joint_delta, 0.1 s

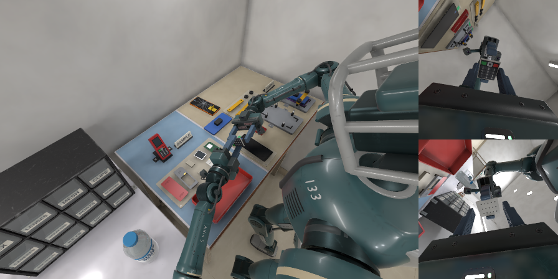R joints 69 80 -95 120 2 50 -87, 337 -144 176, 1 100 1, -86 0 50, 62. L joints 50 32 -73 118 -72 15 -110, 338 -117 177, 0 -100 -1, 51 -1 86, 40. Torso joints 417. Base. Camera 233 295 715, 29 -56 -78, -89 -45 0

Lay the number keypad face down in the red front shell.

R497494502505503489498500 L500500500500500500500498 B500500500
